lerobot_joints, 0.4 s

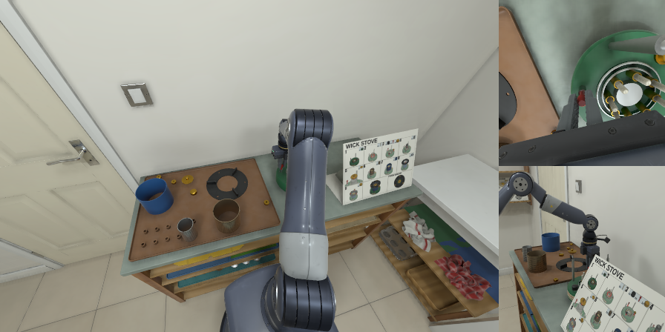R joints 21 56 61 0 64 -20, 593 -202 103, -1 0 -100, -1 -100 0, 13. Torso joints 519. Base. Head -16 45. Camera 19 131 747, 68 -19 -71, -27 -96 0
{"j1.pos": 20.7, "j2.pos": 55.6, "j3.pos": 61.0, "j4.pos": -0.2, "j5.pos": 63.6, "j6.pos": -20.1, "grip.pos": 12, "t1.pos": 519.5, "forward.pos": 0.0, "left.pos": 0.0, "turn_left.pos": 0.0, "pan.pos": -15.7, "tilt.pos": 45.3}

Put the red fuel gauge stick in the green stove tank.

{"j1.pos": 20.7, "j2.pos": 55.7, "j3.pos": 61.1, "j4.pos": -0.2, "j5.pos": 63.5, "j6.pos": -20.1, "grip.pos": 43, "t1.pos": 519.4, "forward.pos": -0.1, "left.pos": -0.2, "turn_left.pos": 0.0, "pan.pos": -15.7, "tilt.pos": 45.3}
